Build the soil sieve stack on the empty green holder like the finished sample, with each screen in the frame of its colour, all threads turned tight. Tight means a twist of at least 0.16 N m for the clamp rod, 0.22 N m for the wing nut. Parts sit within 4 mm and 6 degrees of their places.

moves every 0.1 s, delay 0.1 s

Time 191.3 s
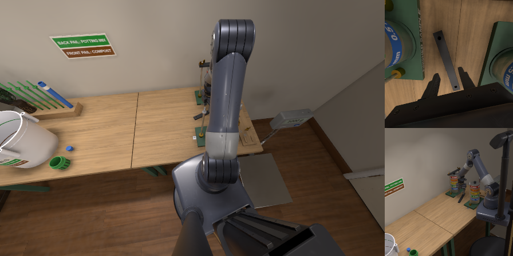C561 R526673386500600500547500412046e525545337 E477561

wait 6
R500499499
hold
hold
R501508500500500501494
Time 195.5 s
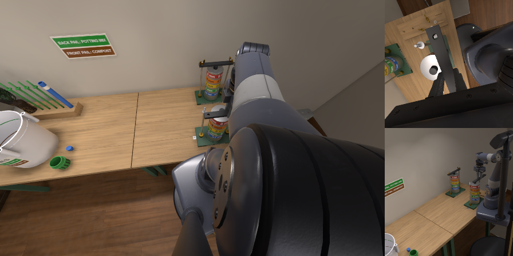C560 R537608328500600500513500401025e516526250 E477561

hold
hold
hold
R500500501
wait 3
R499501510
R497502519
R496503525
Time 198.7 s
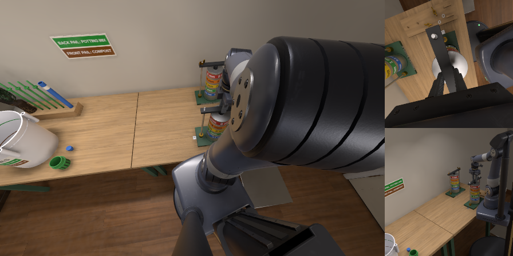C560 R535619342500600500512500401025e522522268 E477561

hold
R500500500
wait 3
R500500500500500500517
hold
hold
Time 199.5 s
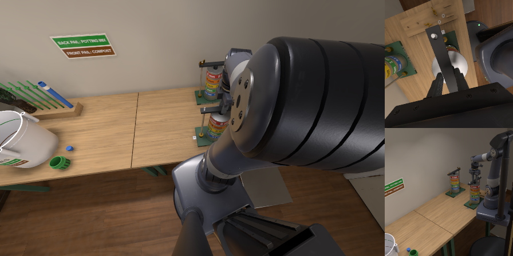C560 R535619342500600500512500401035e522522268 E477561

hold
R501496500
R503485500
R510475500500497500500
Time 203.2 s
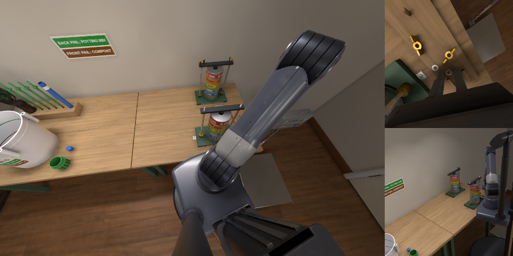C560 R585684341499600500599501483025e566546320 E477561

R499503500
R499503500
R499503499
R500503499
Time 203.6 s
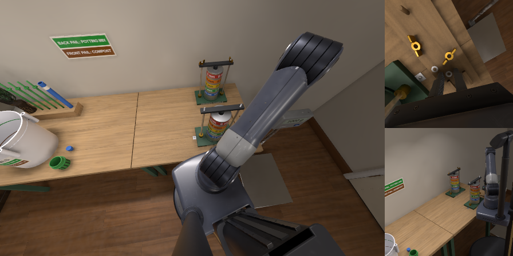C560 R585686341499600500599501483025e567547321 E477561

R500500500
hold
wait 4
R500500499500500500484
hold
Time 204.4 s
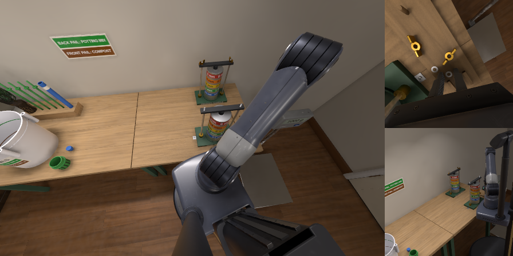C560 R585686341499600500599500483025e567547321 E477561

hold
R499500500
hold
R499500500501500500495
R500493500
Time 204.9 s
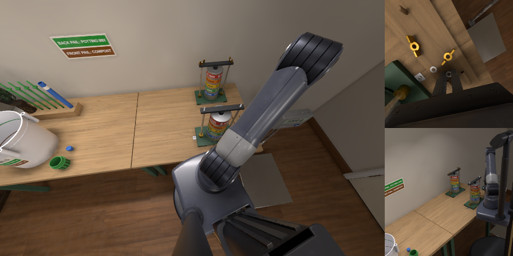C560 R585686341500600500599500483014e567547321 E477561

R500480499500500500500
R499465500
R498451501
R498442503
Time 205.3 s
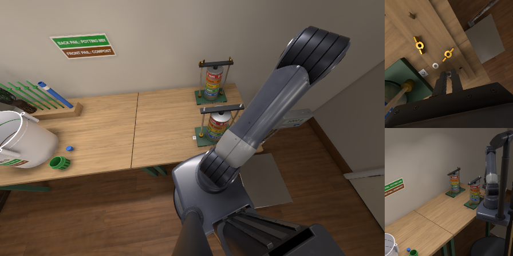C560 R585677341500600500599500483014e562541316 E477561

R496437504
R494437507
R491437511
R485440517500499500500
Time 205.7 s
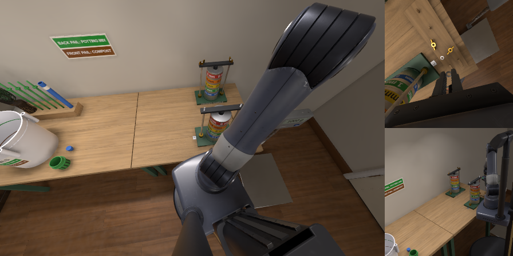C560 R583651343500600501599500483014e546529301 E477561

R476446523500498500500
R465455527500496500500
R455466527500493501500
R446473522500491501500
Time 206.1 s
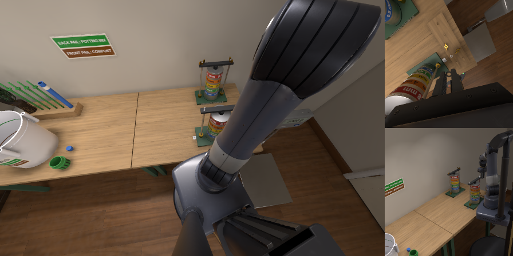C560 R573627352501600500599499486014e534524292 E477561

R441478513500490501500
R438480504500490500500
R438482494500490501500
R440484486500490501500
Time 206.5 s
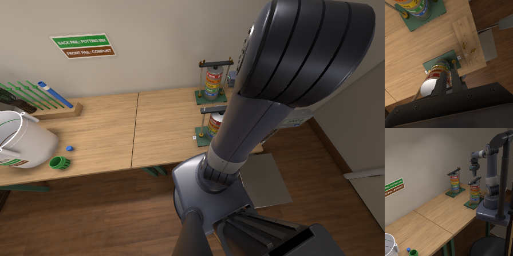C560 R548616358501600500600499501014e526522284 E477561

R442487479500490501500
R448491475500492501500
R456494476500494501500
R467499480499496501500
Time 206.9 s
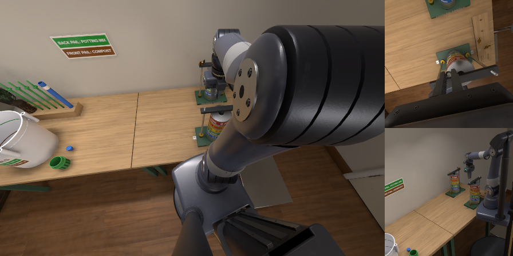C560 R523610350501600501599499515014e524522270 E477561

R478505486
R488506492
hold
hold
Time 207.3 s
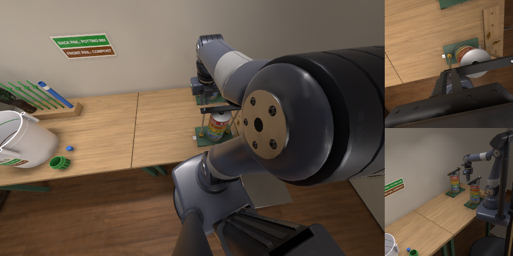C560 R513611343501600500598499518014e525523265 E477561

hold
R501500497
R502500493
R503501491
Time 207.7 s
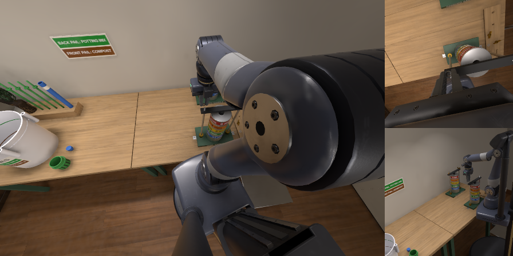C560 R513611342500600500598500518014e525523265 E477561

R503501492
R502501495
R501502498
R501503500
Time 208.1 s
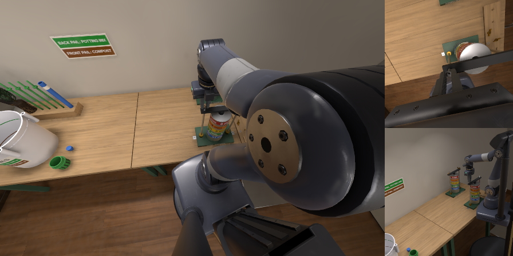C560 R514612339500600500598500518014e526523261 E477561

R501503501
R500503501
R500503500
hold
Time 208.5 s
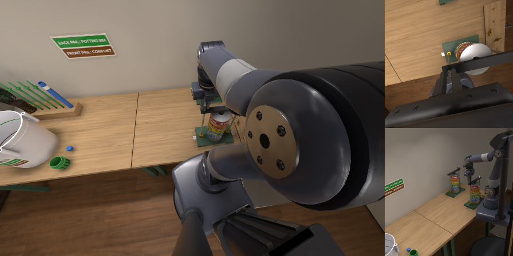C560 R514613339500600500598500518014e526523262 E477561

hold
hold
R500505500
R500509500
R500508500
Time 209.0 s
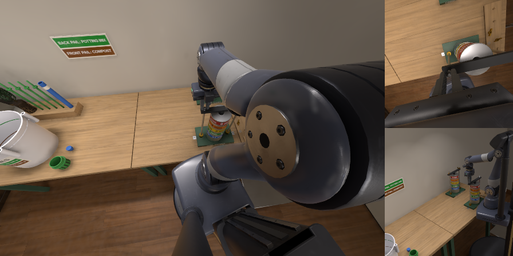C560 R514614339500600500598500518014e526523263 E477561

R500505500
hold
hold
hold
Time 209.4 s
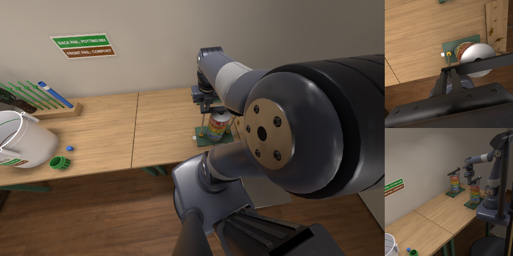C560 R514617339500600500598500518014e525523264 E477561

R500500500500500500511
hold
hold
R501500501
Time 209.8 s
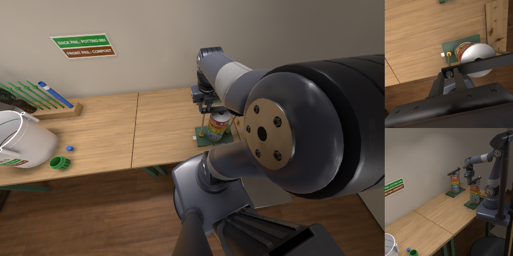C560 R514617339501600500598499518025e525523264 E477561

R501493500
R502481500
R508470498
R517463496
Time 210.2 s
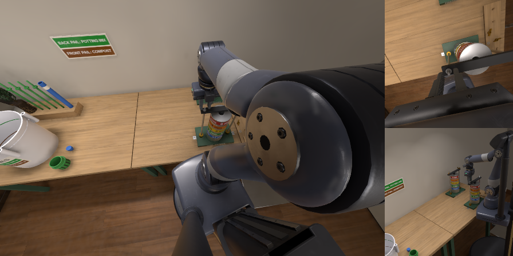C560 R514611339500600500598500518025e526523262 E477561

R530467493500498500509
R545480491500493500500
R557494492500486500500
R563504496500480499500
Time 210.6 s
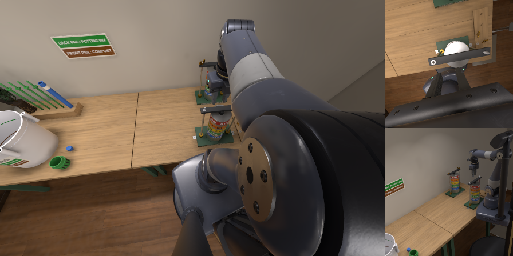C560 R530600336500600501597500525034e522525254 E477561

R565510502500476499500
R565512508499473499500
R563516514499473498500
R560523519500475498500
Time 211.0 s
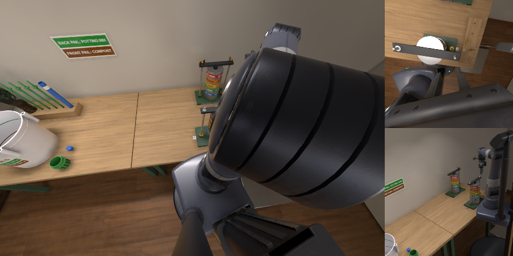C560 R557603337499600500581501559034e517523264 E477561

R550533520500481499500
R536545518500488499500
R522555514500494499500
R512563510
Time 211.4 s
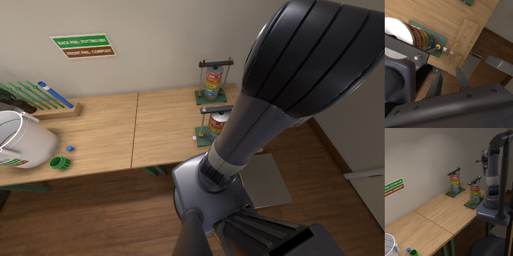C560 R576619345499600500564500576034e529522283 E477561

R506565506
R503568503
R501566502
R500565502
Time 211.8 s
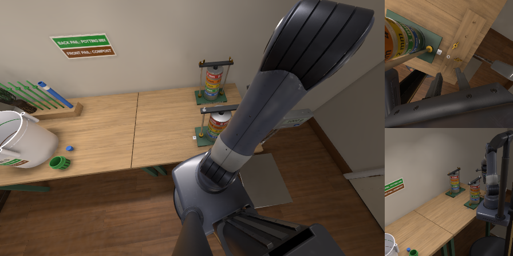C560 R579648347499600500564500577034e542527300 E477561

R499559501
R499550500
R500538500
R500528499
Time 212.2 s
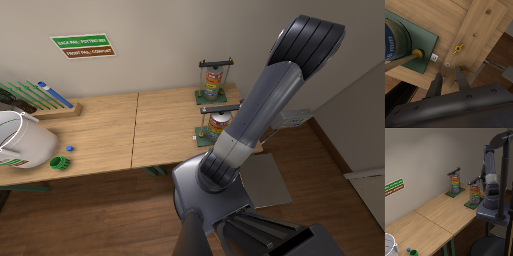C560 R579673348500600500564500577034e555537316 E477561

R499516499
R499506500
hold
hold
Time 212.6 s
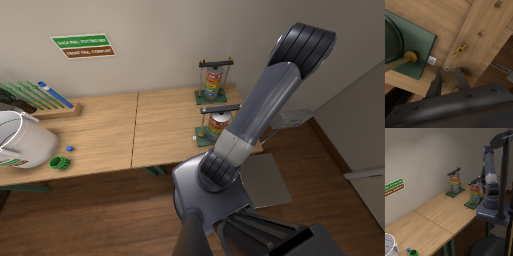C560 R579679348500600500564500577034e559542321 E477561

R500500499
R499501499500499500491
R499503499500498500500
R498505499500497500500
R498505499500497500500
R498505499500496500500
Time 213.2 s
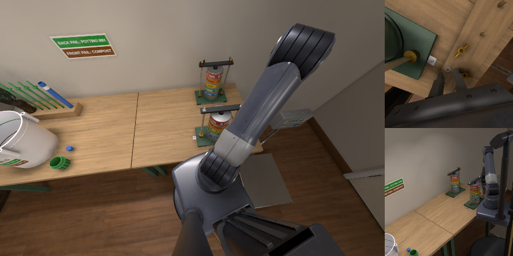C560 R579680348500600500562500579025e559543322 E477561

R499505499500496500500
R499505499500497500500
R499505500
R499505500
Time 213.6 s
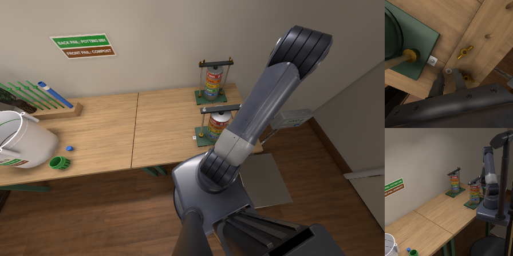C560 R578682348500600500557500582025e560545323 E477561

R500505500
R500505499
R500504499
R499503500
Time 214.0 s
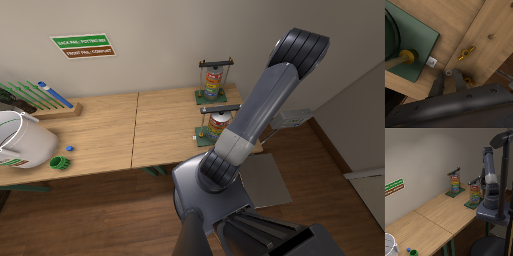C560 R578685348500600500557500582025e562546325 E477561

R499503500
R500503500
R500500500
hold
hold
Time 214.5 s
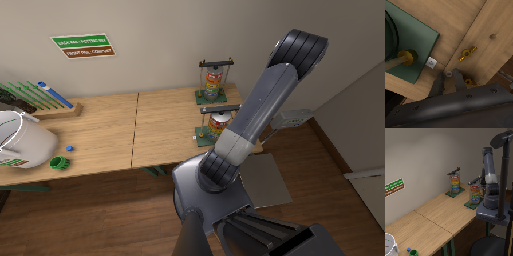C560 R578686348500600500557500582025e562547326 E477561

hold
hold
hold
R500500499500500500484
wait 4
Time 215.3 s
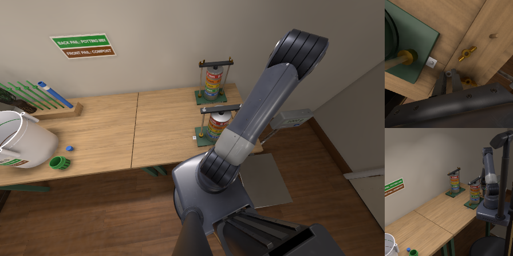C560 R578686347500600500557500582015e562547326 E477561

R500500500501500500494
R500497500
R500484500
R499469500
R499452500
